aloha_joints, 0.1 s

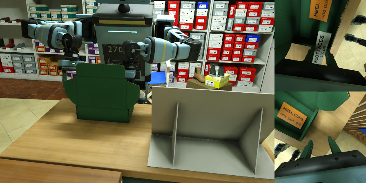R joints 117 44 -100 113 77 -78 27, 501 -188 121, 27 0 -96, 67 -71 19, 50. L joints 102 26 -82 94 82 -95 -23, 501 100 101, 0 1 -100, -100 2 0, 35. Torso joints 455. Base. Camera 1448 227 494, -92 -9 -37, -11 99 2
[1.773, 0.447, -1.431, 1.642, 1.431, -1.663, -0.410, 0.31, 2.041, 0.767, -1.744, 1.980, 1.341, -1.358, 0.472, 0.46, 0.455, 0.000, 0.000, 0.000]

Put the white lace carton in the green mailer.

[1.781, 0.275, -1.440, 1.497, 1.415, -1.656, -0.383, 0.26, 2.040, 0.768, -1.743, 1.980, 1.343, -1.356, 0.470, 0.46, 0.455, 0.000, 0.000, 0.000]
